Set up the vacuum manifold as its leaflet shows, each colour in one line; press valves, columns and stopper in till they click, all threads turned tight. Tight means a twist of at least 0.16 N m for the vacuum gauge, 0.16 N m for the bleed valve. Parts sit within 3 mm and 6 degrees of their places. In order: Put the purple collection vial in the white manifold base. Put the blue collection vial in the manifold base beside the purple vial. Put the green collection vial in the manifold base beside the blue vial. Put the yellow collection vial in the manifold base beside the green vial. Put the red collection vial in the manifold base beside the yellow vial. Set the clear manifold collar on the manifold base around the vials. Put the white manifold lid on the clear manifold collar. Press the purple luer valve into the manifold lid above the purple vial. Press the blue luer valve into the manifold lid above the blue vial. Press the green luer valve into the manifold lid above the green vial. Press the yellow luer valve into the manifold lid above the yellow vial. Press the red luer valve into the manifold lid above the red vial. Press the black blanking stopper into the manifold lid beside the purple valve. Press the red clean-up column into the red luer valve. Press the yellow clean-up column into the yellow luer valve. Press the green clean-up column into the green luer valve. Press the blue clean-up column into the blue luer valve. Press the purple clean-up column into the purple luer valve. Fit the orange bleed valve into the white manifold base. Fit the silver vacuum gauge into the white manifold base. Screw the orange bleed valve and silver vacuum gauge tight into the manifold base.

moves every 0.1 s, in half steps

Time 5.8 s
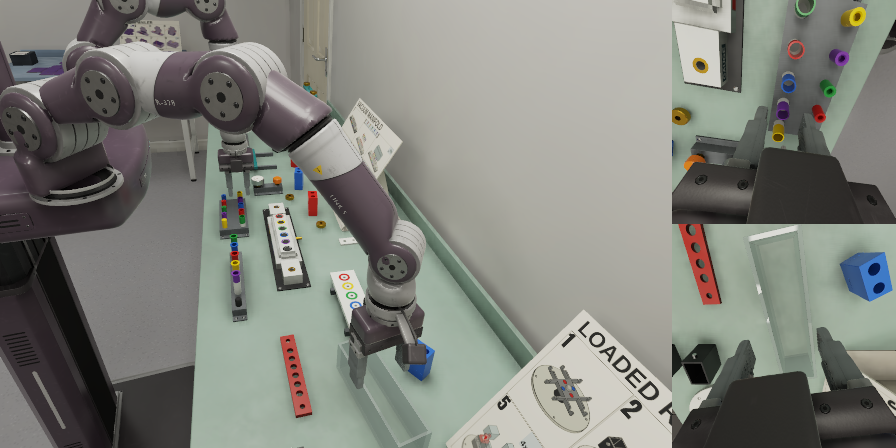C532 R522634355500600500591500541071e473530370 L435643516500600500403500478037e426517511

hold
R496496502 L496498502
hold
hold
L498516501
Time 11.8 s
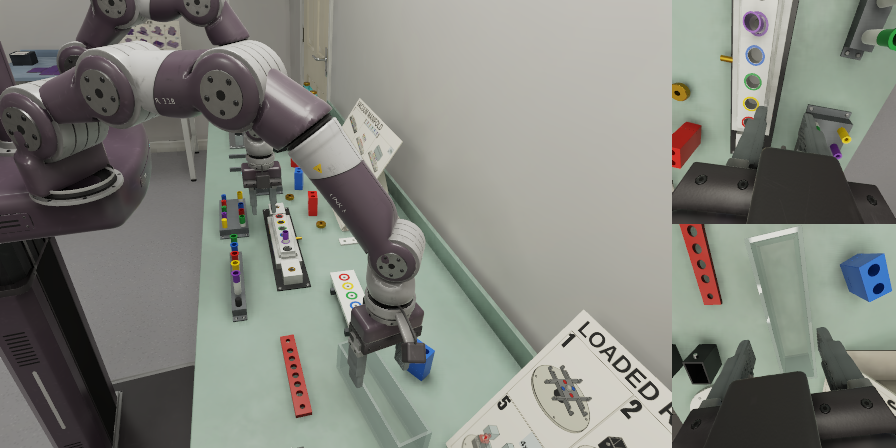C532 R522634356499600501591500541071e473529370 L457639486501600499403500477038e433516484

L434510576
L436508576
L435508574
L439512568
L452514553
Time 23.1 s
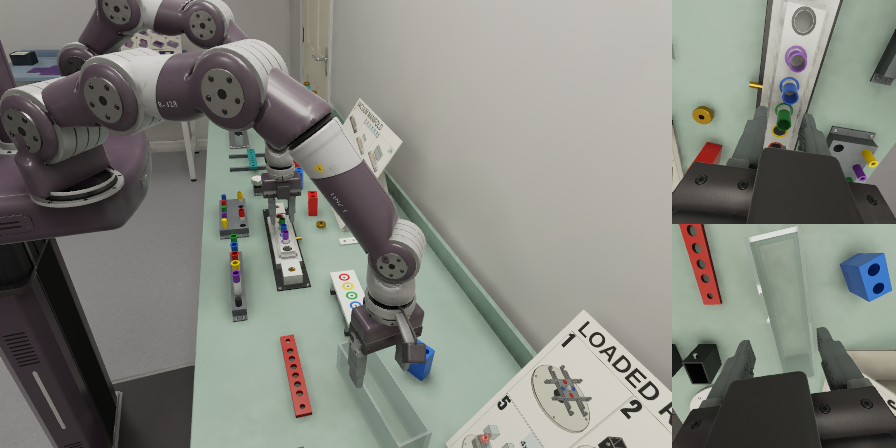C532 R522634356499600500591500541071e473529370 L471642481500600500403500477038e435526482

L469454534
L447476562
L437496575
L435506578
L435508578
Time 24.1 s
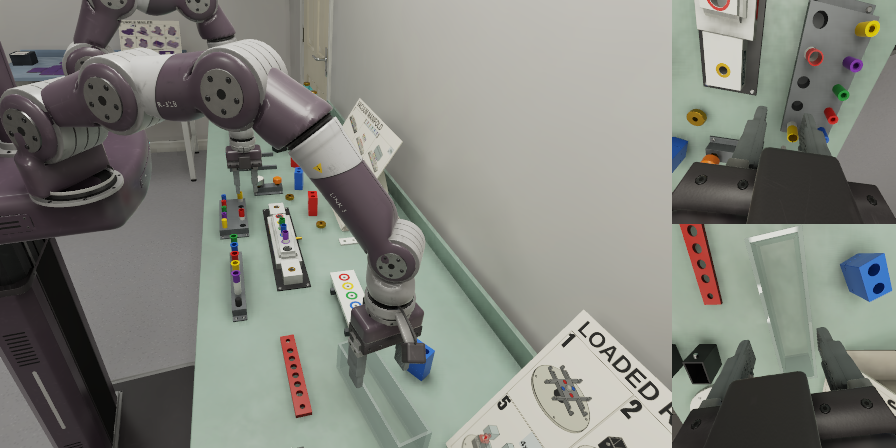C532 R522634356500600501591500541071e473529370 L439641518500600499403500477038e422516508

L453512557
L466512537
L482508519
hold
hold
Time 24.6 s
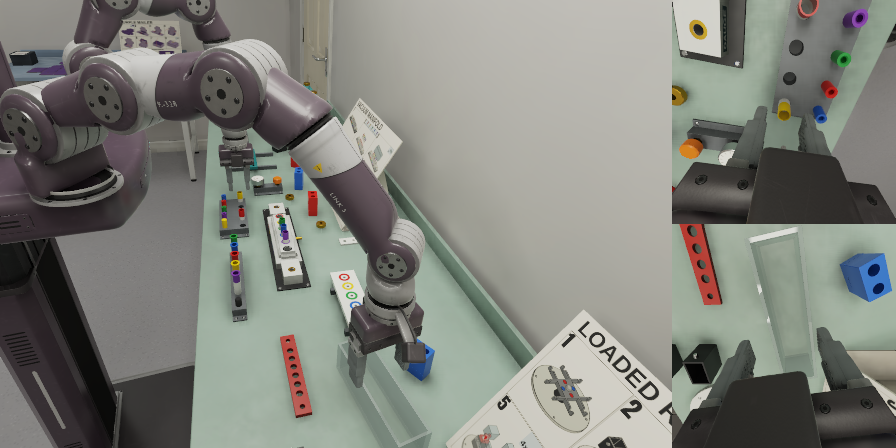C532 R522634356500600500591500541071e473529370 L434643525500600500403500477038e419518515

hold
L498516501
L496532502500502500500
L496536502
L496528502
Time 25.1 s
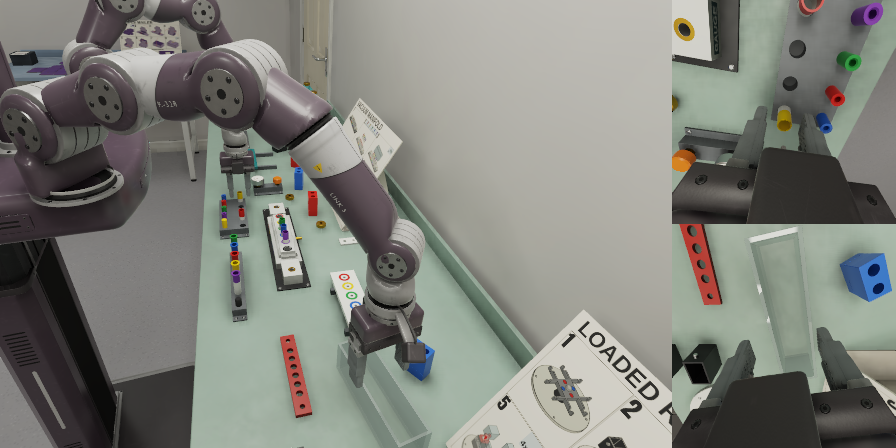C532 R522634356500600500591500541071e473529370 L434650525499600500403499478038e420523516

L496514502
L498504501
hold
L497498499502500499474
hold
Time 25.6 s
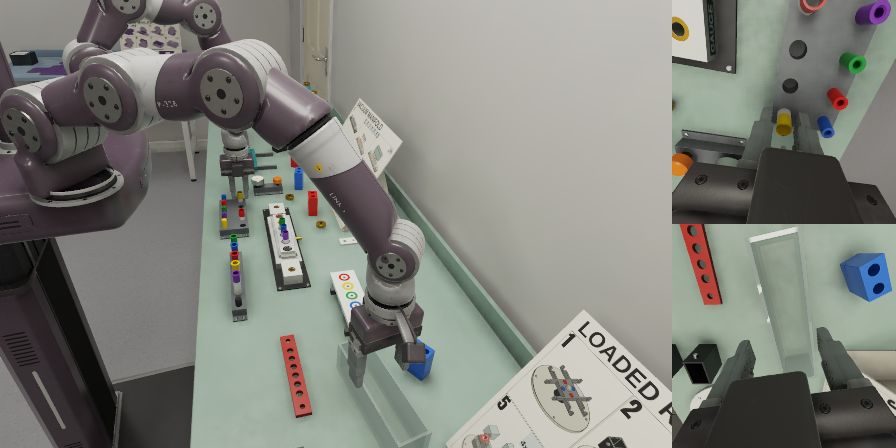C532 R522634356500600500591500541071e473529370 L433651525500600501403500478015e421525517

hold
hold
L498494501
L498466501499500498496
L503438497
L524440471498500501500
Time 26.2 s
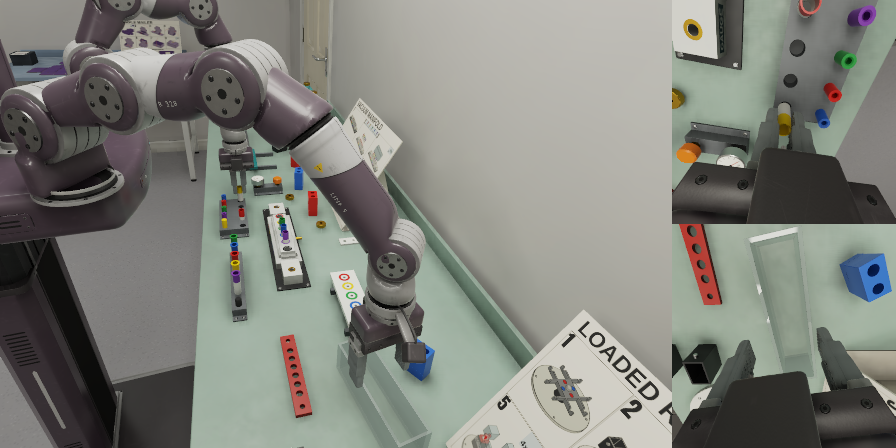C532 R522634356500600500591500541071e473529370 L434644525501600501403501477015e419519515

L552458445
L568478427
L574492422
L573498420
L573498420
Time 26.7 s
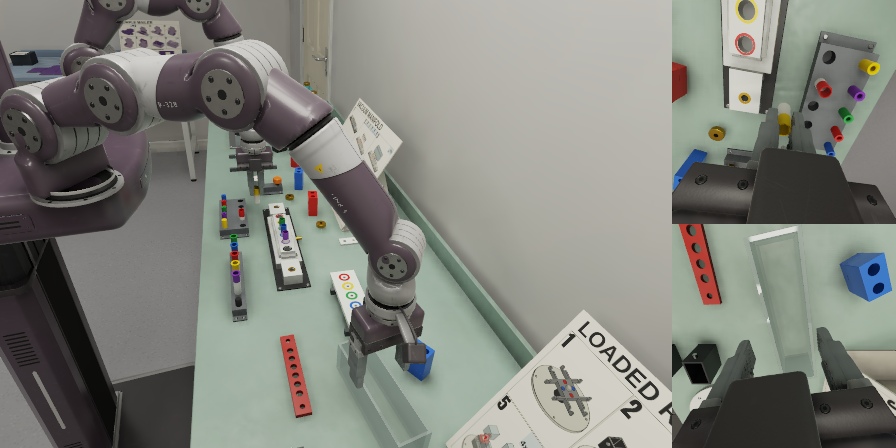C532 R522634356500600500591500541071e473529370 L452638506500600501403500478015e427516499

L573500420
L569502425
L553504443
L535508462
L518506481
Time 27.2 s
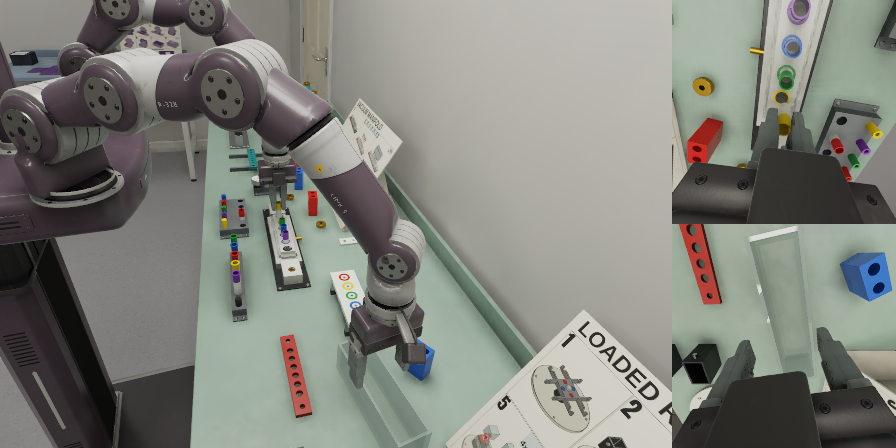C532 R522634355500600500591500541071e473529370 L468640490500600500403500478015e434521487

hold
hold
hold
L498504501
L498510501
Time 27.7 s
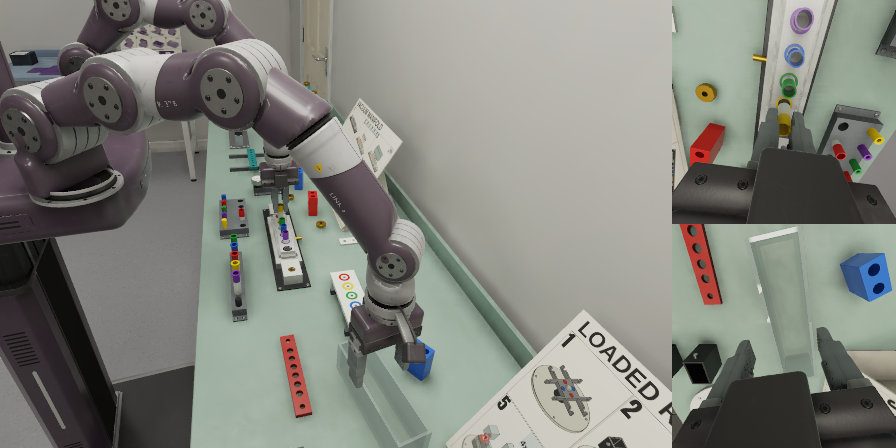C532 R522634356500600500591500541071e473529370 L469640489500600500403500478015e434522487

L498516501
L498520501
L498522501
L496520502
L498512501
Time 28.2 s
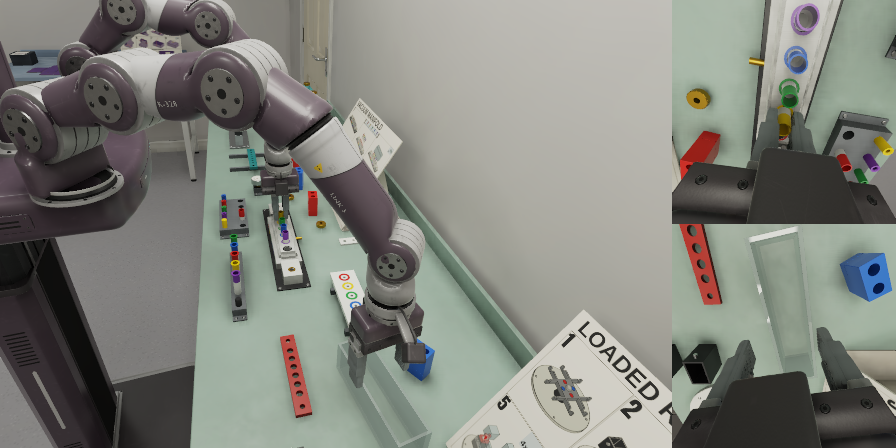C532 R522634356500600500591500541071e473529370 L469646489500600500403500478015e436527487

hold
hold
L496500502500500500523
hold
hold
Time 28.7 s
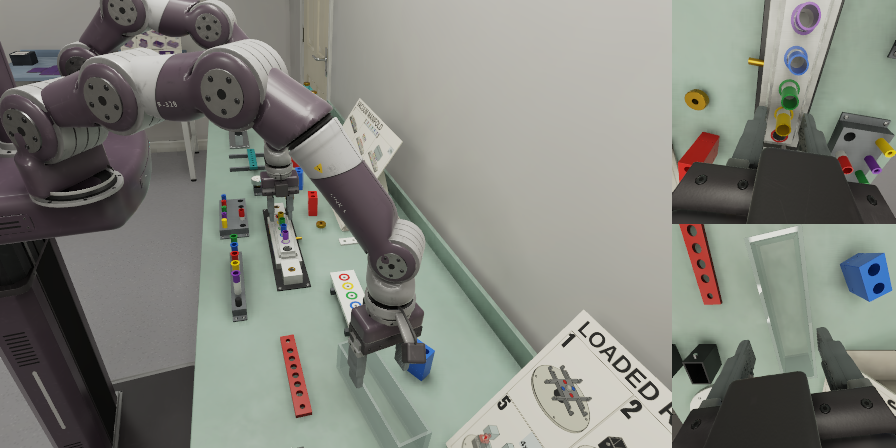C532 R522634356500600500591500541071e473529370 L469647489500600500403500478038e436527487

L498498501
L496492502
L493466503
L479444507
L445458519
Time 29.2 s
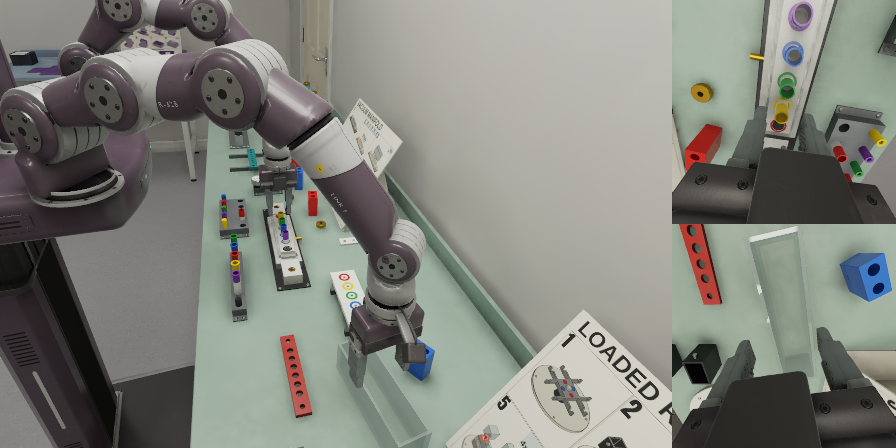C532 R522634356499600500591500541071e473529370 L467640489500600500403500477038e433521487

L409490531
L394510537
L396516537
L420518528
L447518518
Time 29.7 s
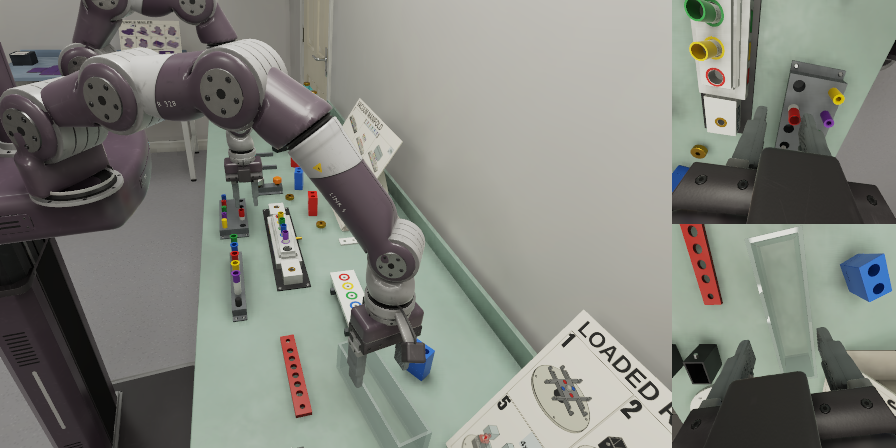C532 R522634356500600500591500541071e473529370 L443642497501600500403500478038e426516494

L471512509
L489502505
hold
hold
R501512506
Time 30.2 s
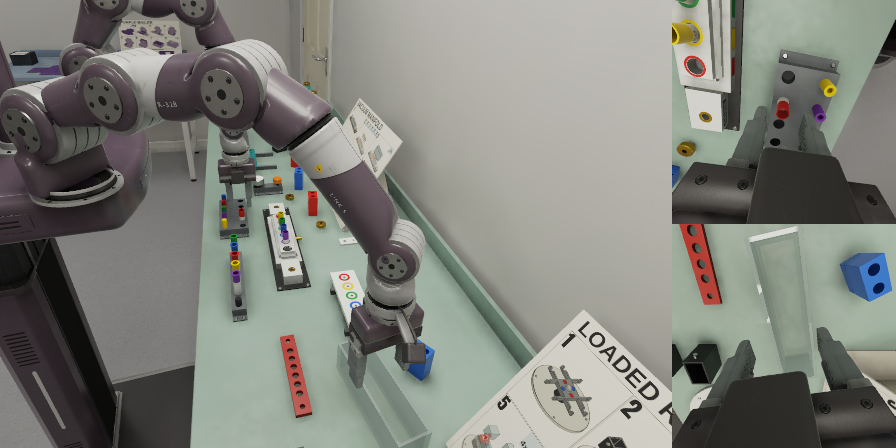C532 R522634356500600500591500541071e473529370 L439643499500600500403500478038e426517496

R505528511499500498500
R507532510
R506528508 L498502501
R502528505 L498516501
R499532503 L498530501
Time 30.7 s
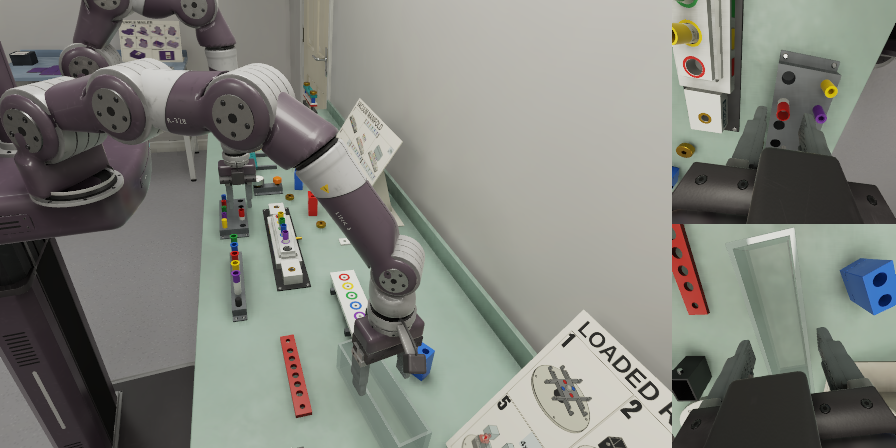C532 R524642358500600500591500541071e475537371 L440645499500600500403500478038e426519496

R498532501e500520500 L498534501e502536499
R496528502 L498528501
R496514502 L498514501
hold
R498496501
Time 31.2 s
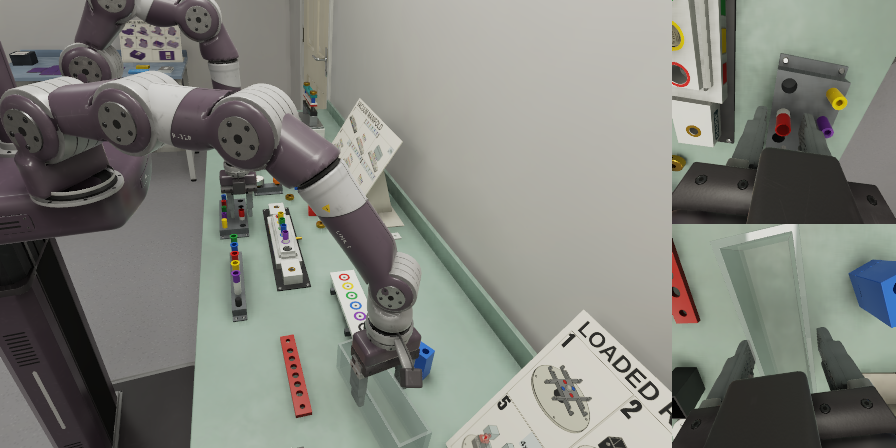C532 R524649358500600500591500541071e476542371 L440651499500600500403500478038e427525496

R498496501500500500480 L498498501500500500474
hold
hold
hold
R498492501 L498494501
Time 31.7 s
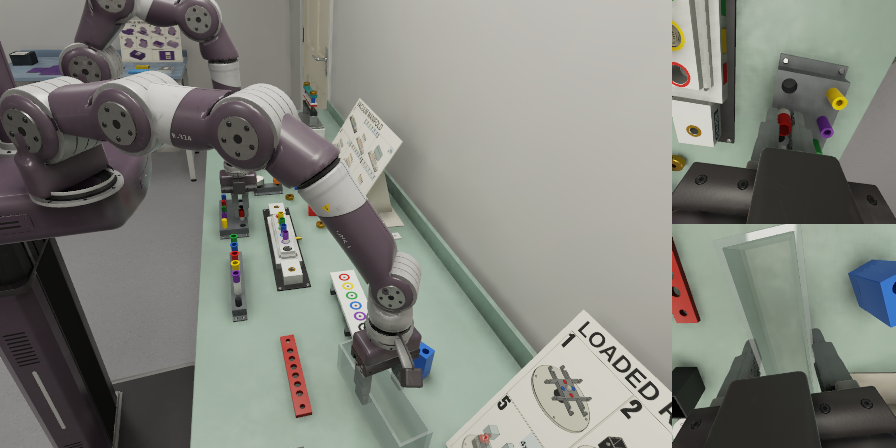C532 R524648358500600500591500541057e476542371 L440651498500600500403500478015e427525496

R498464501499500498493 L498464501499500498496e478470495
R496430502499500498504 L504436500
R490404511 L537440499
R486398526501502502500 L573460495
R478416554501506502500 L598480493
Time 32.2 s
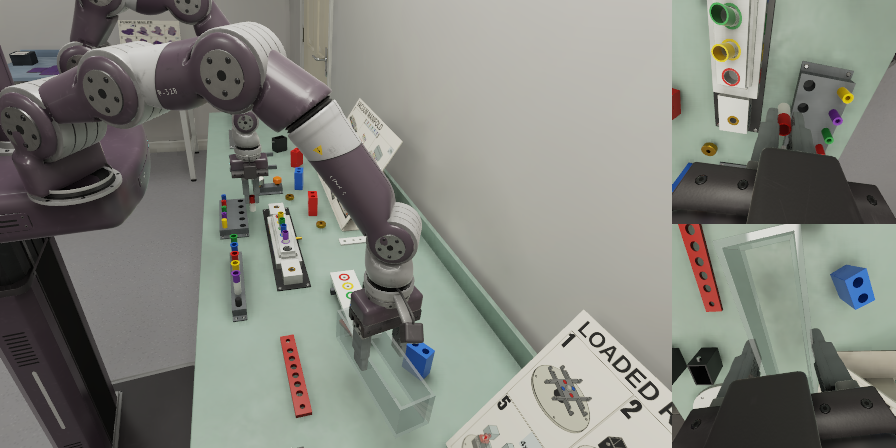C532 R522628361501600500592499540057e473525373 L451639498500600500403500478015e424516494

R468442579501508502500 L601494491
R459468593501510502500 L581504494
R455484600501510502500 L551508496
R451494604501512502500 L523504498
R451496604500512500500
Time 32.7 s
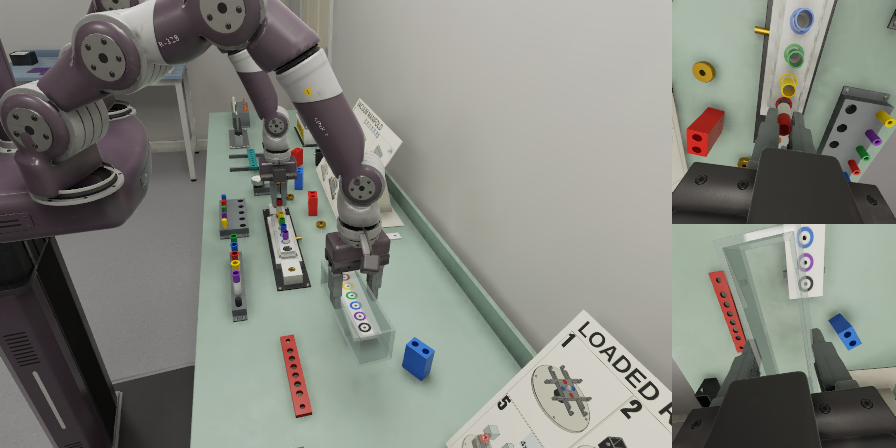C532 R511623387500600499595500530057e469510387 L467640496500600500403500477015e432522492

R454500602500510500500 L498498501
R456506597503510501500
R467516572503508501500
R481520544
R489514520501502502500
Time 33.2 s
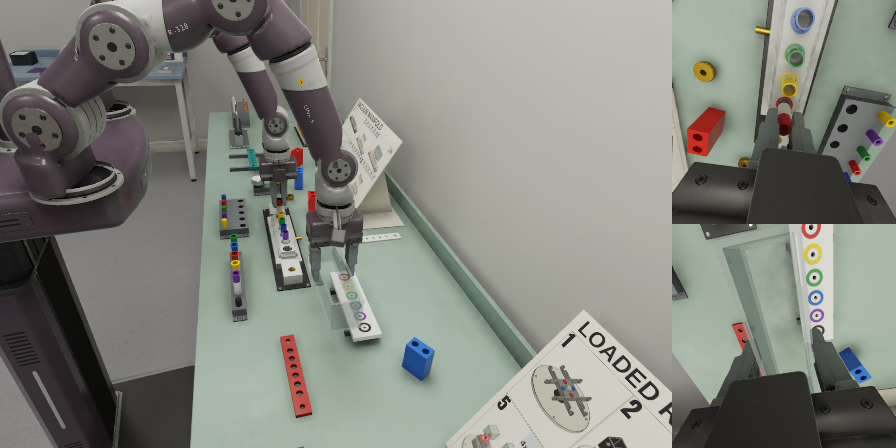C532 R503626405500600499597500524057e467508400 L467640497500600500403500478015e432522492

R494504507
hold
hold
L498504501
L498510501
L497516499
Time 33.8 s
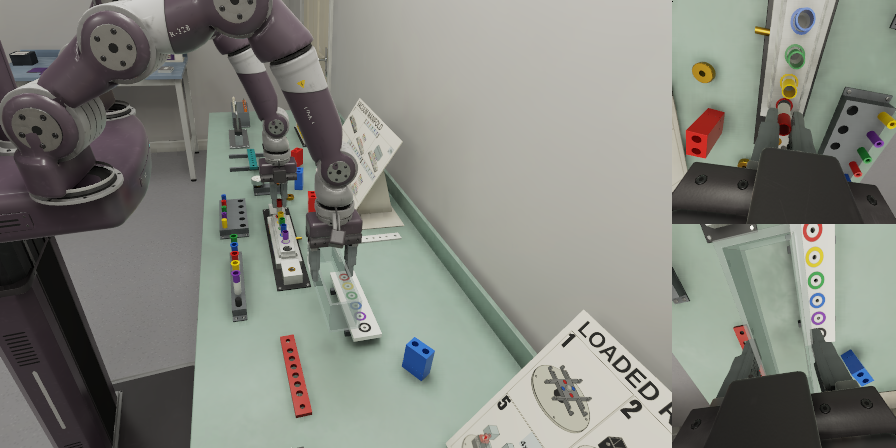C532 R502627405500600500597500524057e468509401 L467641497500600500403500477015e432523492

L496522500
L498522501
L498520501
hold
hold
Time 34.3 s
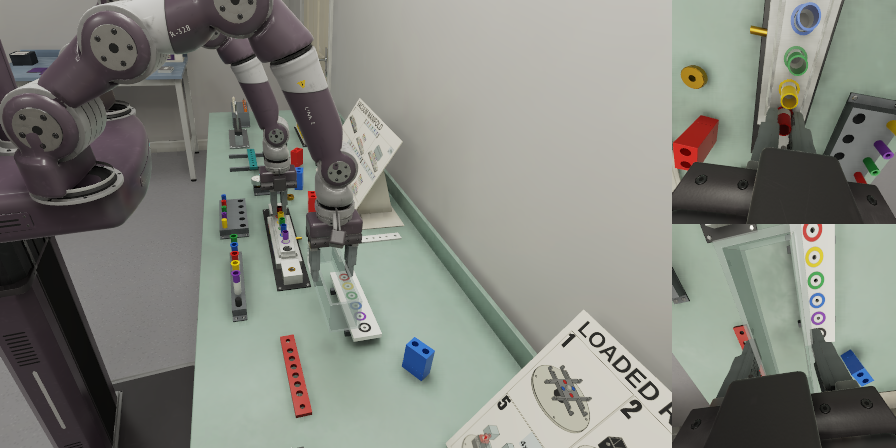C532 R503627405500600500597500524057e468509401 L467646496500600500403500477015e433527492

hold
L498500501500498500523
hold
L498500501500500500500
L498498501
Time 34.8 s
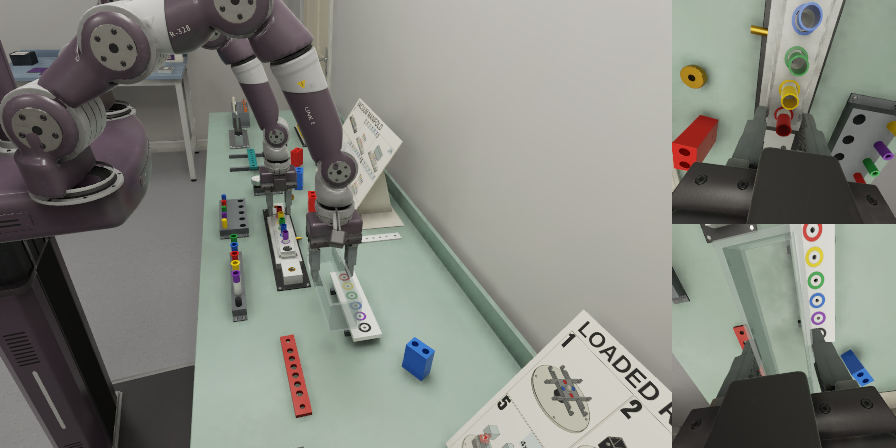C532 R503627405500600500597500524057e468509401 L467647496500600500403500477038e434528492

R495496504 L496492500
R485496529 L494466501
R473496556 L485444500
R465496578 L448460502
R458498592502500499500 L410488501
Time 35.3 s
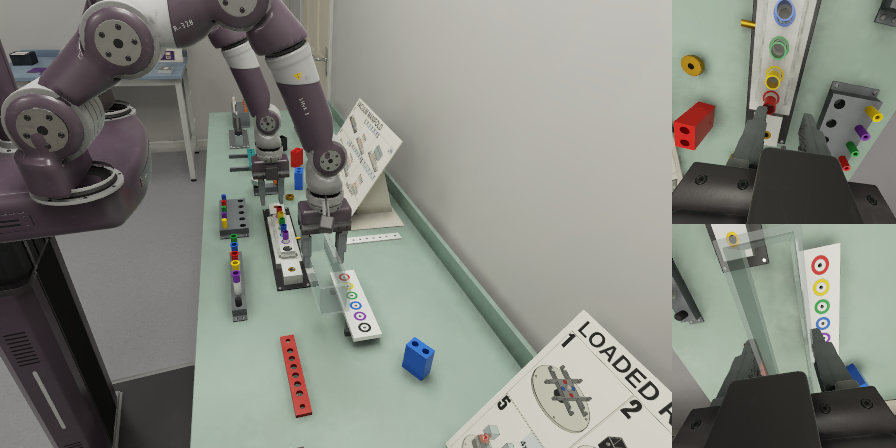C532 R497627418500600499597500524057e466507408 L459639496501600500403500477038e429519492

R456498597 L395506502
R456498597 L393514501501500502497
R458498596 L396518499
R458498596 L403518498e472504506
R457498594 L425518499e479510507
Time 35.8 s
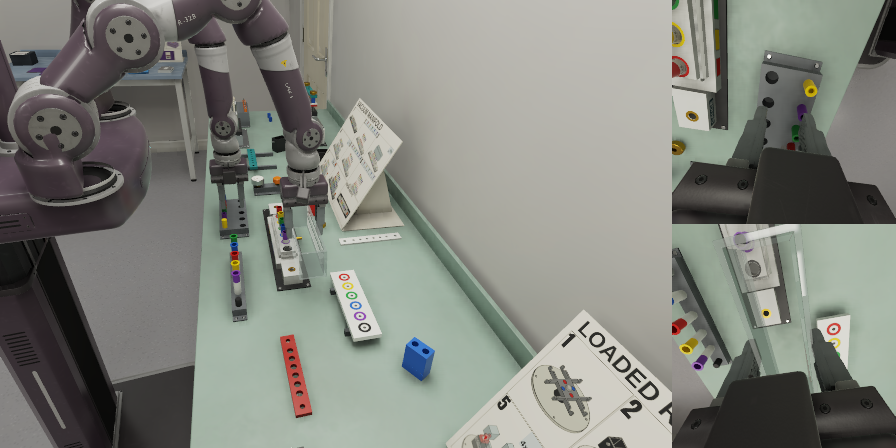C532 R485627444500600499597500523057e459507426 L433643496500600500403500477035e421516493

R457496594e483504534 L447516500500500500497e485514505
R458496596 L473508499
R457498594 L493502499
R459498593
R460500586
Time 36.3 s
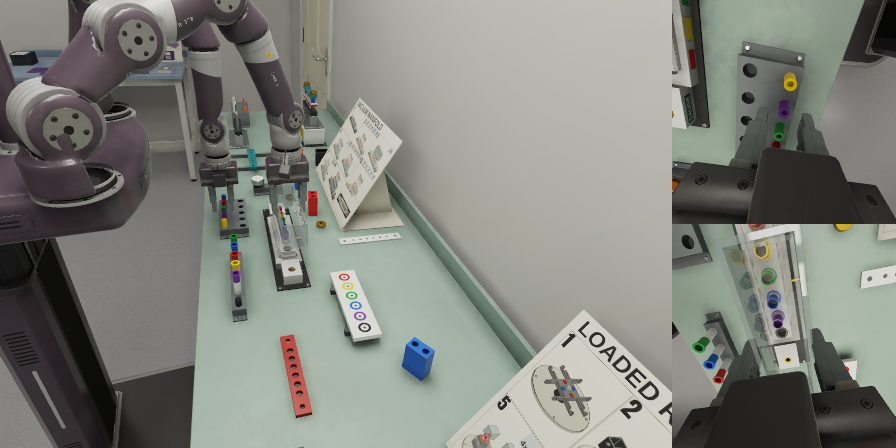C532 R474627469500600499597500523057e449510441 L428645496500600500403500477035e419518494

R469504567502500499500
R481506544
R490504522
hold
hold
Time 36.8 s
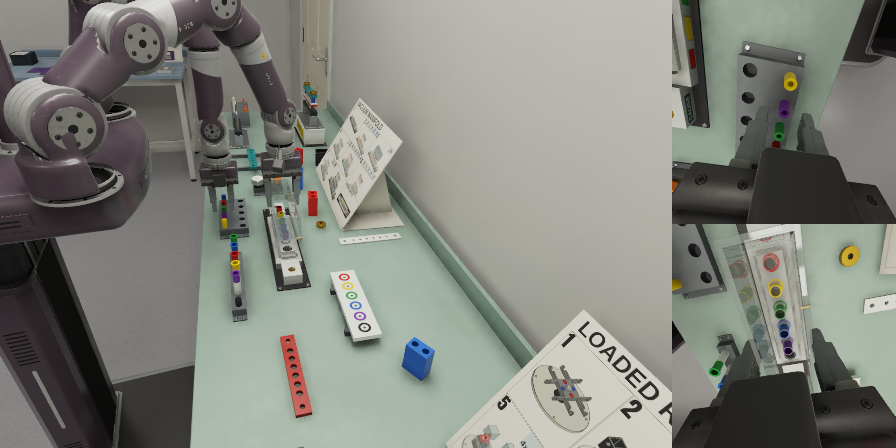C532 R470628477500600500597500523057e446513447 L428645496500600500403500477035e419518494

hold
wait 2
R498498496 L498498496
hold
R498498496
hold
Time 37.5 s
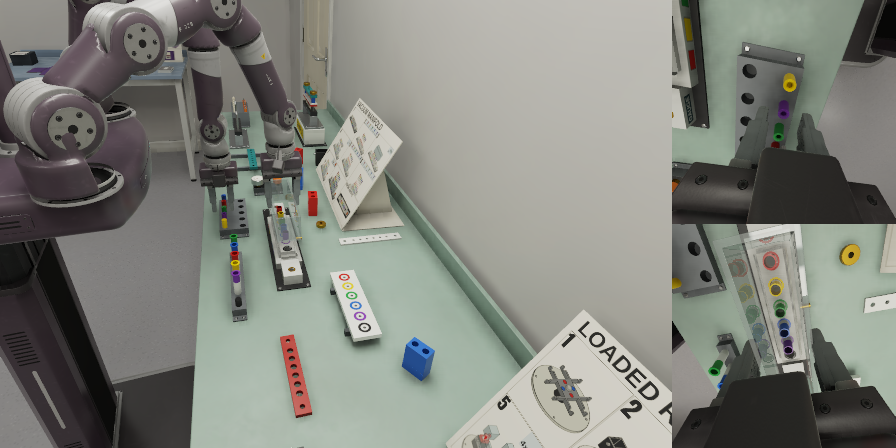C532 R470629477500600500597500523057e446513447 L428645496500600500403500477035e419518494

hold
R497516499
R496536500
R496544500
R497540499
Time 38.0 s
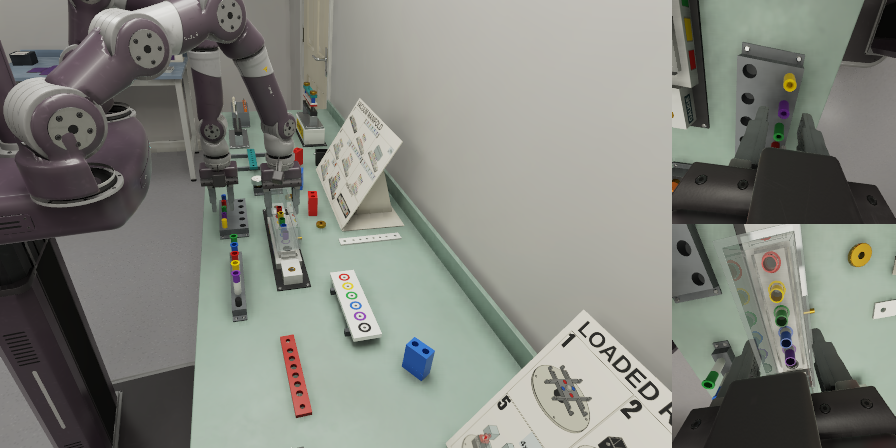C532 R470637477500600499597500523057e447518449 L428645496500600500403500477035e419518494

R499530498
R499522498
R497518497
R497514499
R498508496
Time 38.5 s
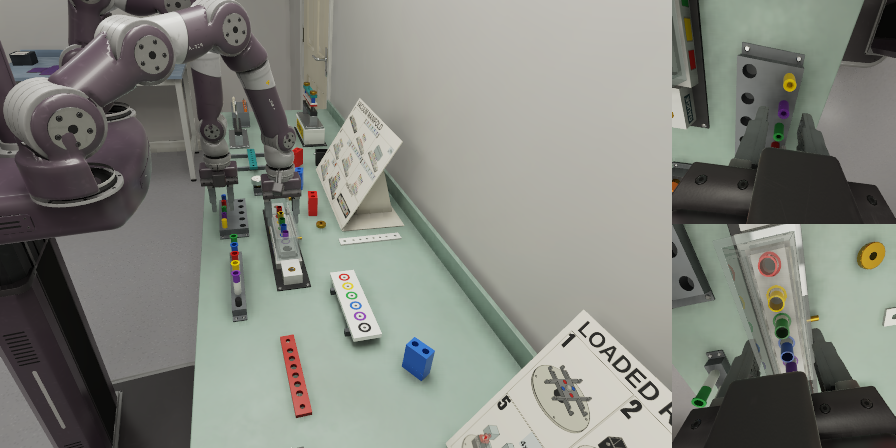C532 R470643477500600500597500523057e449524451 L428645496500600500403500477035e419518494

hold
hold
R498500496500500500514
hold
hold
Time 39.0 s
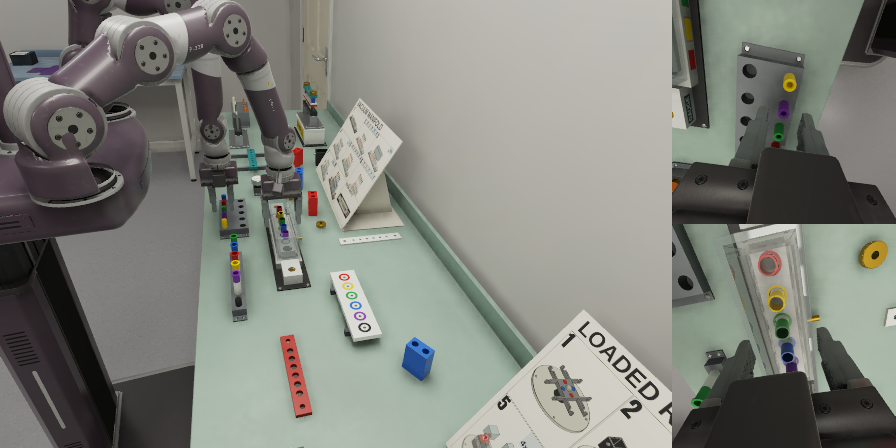C532 R470643477500600499597500523071e449524451 L428645496500600500403500477035e419518494

hold
R499480498
R500448500
R510438482
R530454451
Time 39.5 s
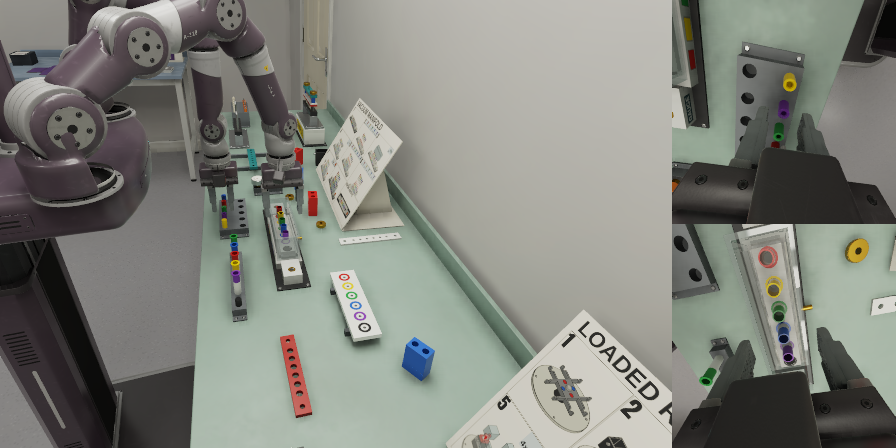C532 R472634474501600500597499523071e448517448 L428645496500600500403500477035e419518494

R547476426
R558490414
R560498409
R560502409
R560504409
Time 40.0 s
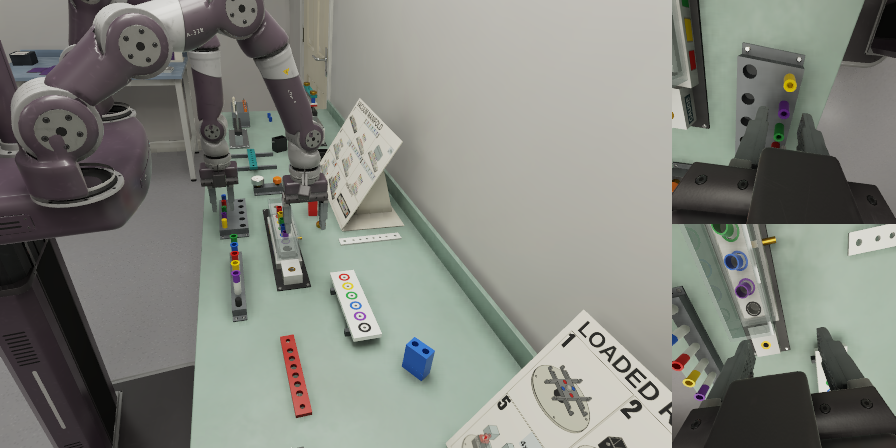C532 R488632452500600500597500523071e458514434 L428645496500600500403500477035e419518494

R560508409
R560510409
R560512409
R559514412
R559516412
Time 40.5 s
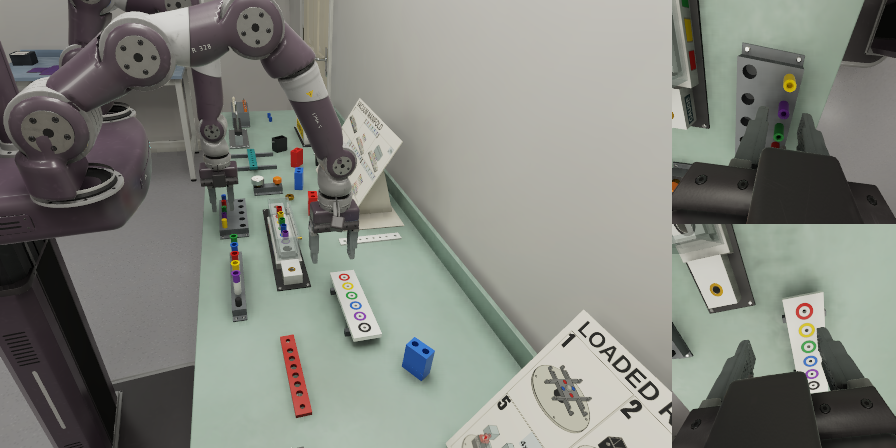C532 R504635428500600500597500523071e468518417 L428645496500600500403500477035e419518494

R556526415
R549546425
R535554447
R518552472
R505536491
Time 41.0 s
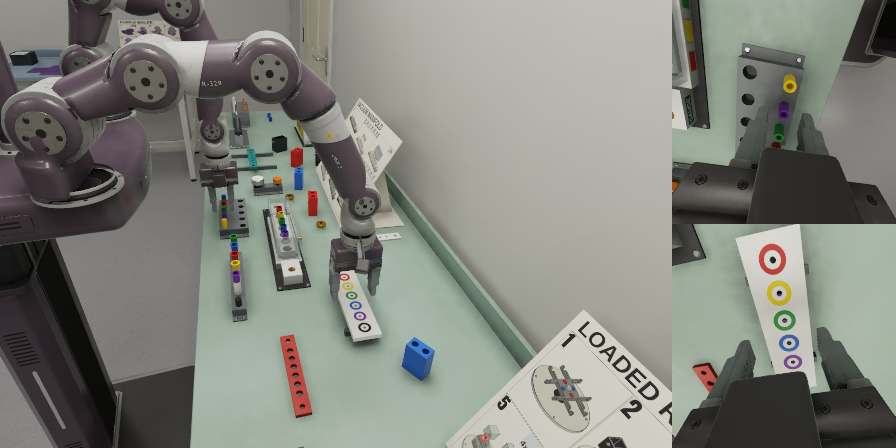C532 R514648414500600500597500523071e476531407 L428645496500600500403500477035e419518494

R500516500
hold
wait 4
R498498501
hold
hold
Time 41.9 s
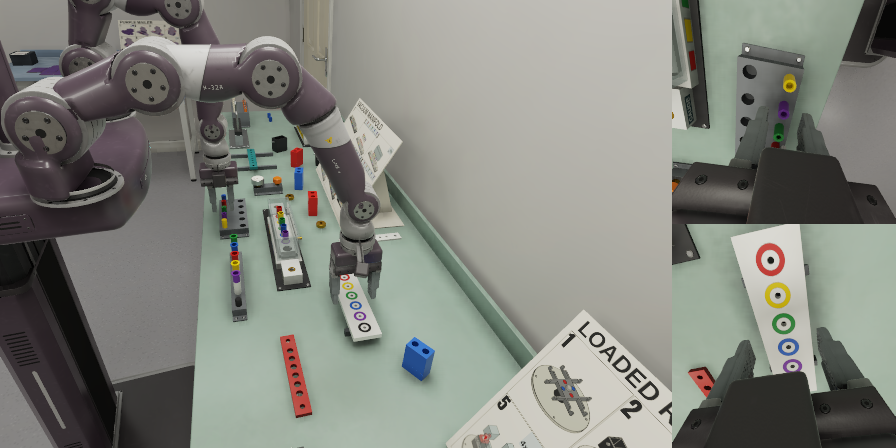C532 R515649414500600500597500523071e476533407 L428645496500600500403500477035e419518494

L497516499
R498500501 L497530499e523530503
R502518504 L498532501e533530505
R503532507 L500526500
R500526504 L500516500
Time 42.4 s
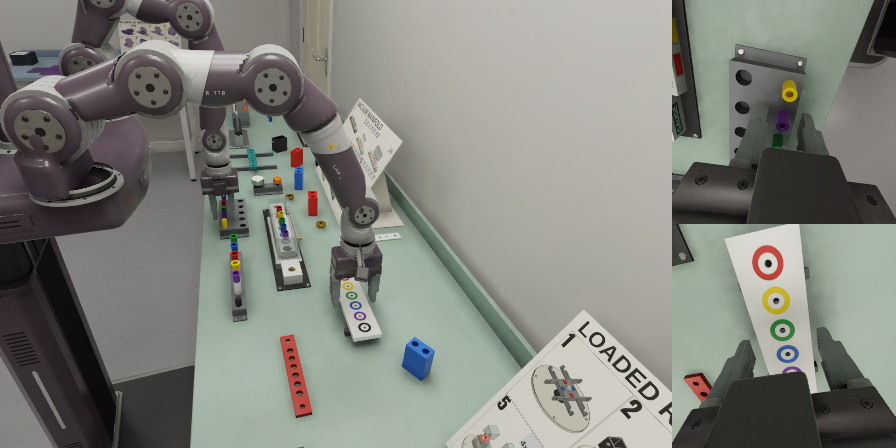C532 R515653415500600500597500523071e477537407 L428651496500600500403500477035e424524494

hold
hold
R498496501500500500460 L497498499500500500465
R500498500500500500460
R500498500500500500460
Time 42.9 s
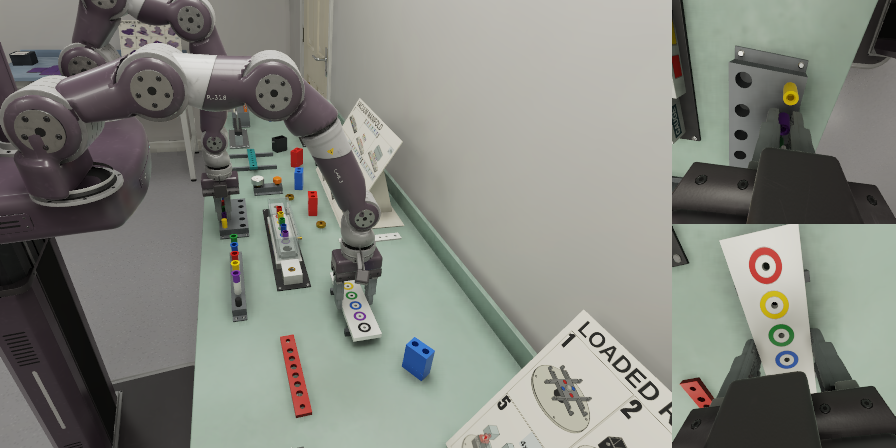C532 R515654415500600500597500523057e477538408 L428652495500600500403500477013e424525494

R498498501500500500490
R498494501500500500490 L498494501
R498466501500500500490e502498499 L498474501e503476501
R495434504e492484497 L496448502e503450503
R481416522e480474500 L493428510e498432510
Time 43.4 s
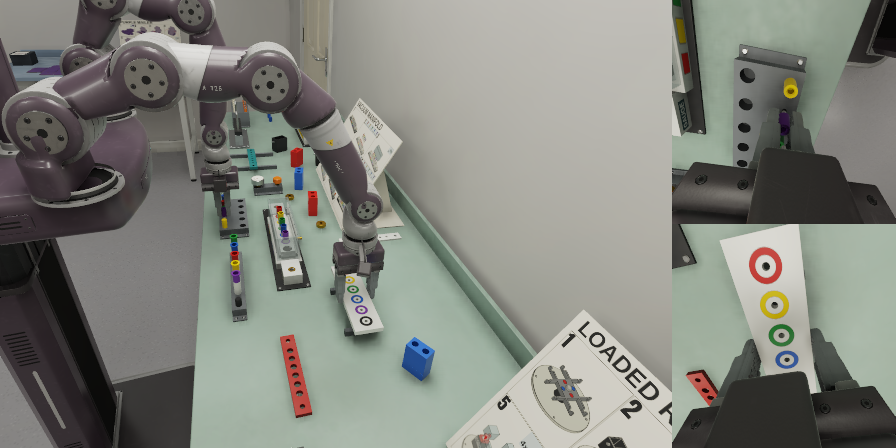C532 R515647416500600500597500523057e475533407 L428646496500600500403500477013e424519495

R465416543e473474508 L492420521e487424519
R450430564 L489422534
R442454579 L489430538
R438470586 L493446532
R438478586 L495464522
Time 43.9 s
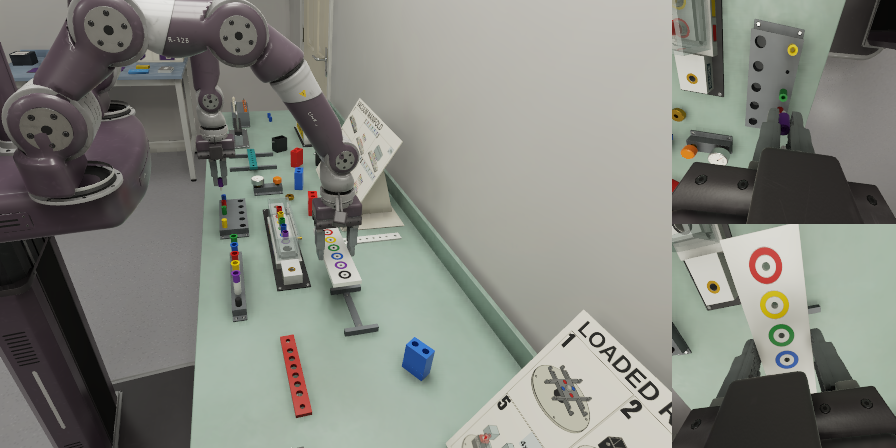C532 R503632433501600499597500523057e462520417 L426628503500600500403500477013e416501499

R438484586 L496482511
R438488586e487466563 Le525492511
R436492586e501460574 Le528496509
R437494588e489474573 Le521496508
R435496589e472490563 Le518500505
